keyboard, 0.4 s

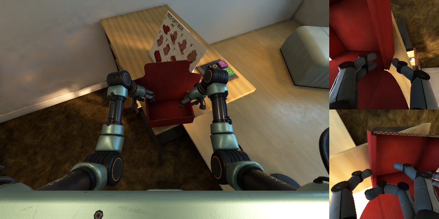R 114 635 440, -34 93 13, -92 -30 -24, 23, tips 0 -36 141, 12 30 146, -12 -21 96. L -94 639 473, 34 90 28, -94 32 11, 34, tips 0 26 145, 12 -25 146, -12 -25 146. Base. Head 0 57. Camera 1532, 0 84 54, 100 0 0

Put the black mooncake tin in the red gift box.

R> d5 r48 s14 z5 thumb 0 -7 1 L> a11 r58 s21 l1 x1
